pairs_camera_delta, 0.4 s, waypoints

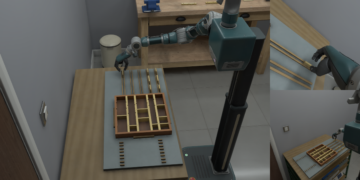R -91 -148 2066, 1 76 65, -100 7 -6, 22, tips 15 28 124, 23 65 125, 6 65 125, -10 41 66, -21 40 59. Base. Camera 2147, -2 -75 -66

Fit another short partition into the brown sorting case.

position x=+0 y=+1 z=+11 rotation rx=+0.2 ry=+1.0 rz=+1.1 grip=-1 thumb thumb_x=-1 thumb_y=-1 thumb_z=+0 index index_x=+0 index_y=+0 index_z=+0 middle middle_x=+0 middle_y=+0 middle_z=+0 little little_x=+0 little_y=+0 little_z=+0
